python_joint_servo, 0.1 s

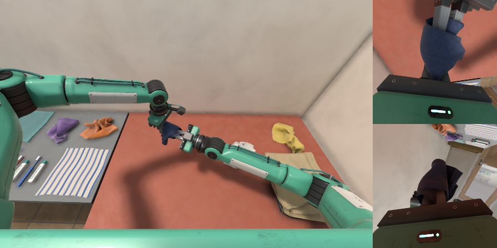R joints 37 32 -69 105 54 0 147, 552 71 1056, 43 90 1, -82 39 -41, 7. L joints 93 30 -106 101 88 -75 -43, 570 105 1044, 2 1 -100, -91 42 -2, 14. Torso joints 782. Base. Head 0 48. Camera 135 0 1571, 67 0 -75, 0 -100 0
right.servo_j([0.644, 0.553, -1.197, 1.837, 0.943, -0.006, 2.567])
right.gripper.move(0.007)
left.servo_j([1.616, 0.528, -1.857, 1.769, 1.532, -1.302, -0.755])
left.gripper.move(0.014)
torso.move(0.782)
base.move(0.000, 0.000, 0.000)
head.move(-0.001, 0.839)

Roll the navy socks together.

right.servo_j([0.643, 0.550, -1.195, 1.835, 0.941, -0.008, 2.566])
right.gripper.move(0.009)
left.servo_j([1.615, 0.540, -1.856, 1.765, 1.535, -1.305, -0.774])
left.gripper.move(0.007)
base.move(0.000, 0.000, 0.001)
head.move(-0.003, 0.839)
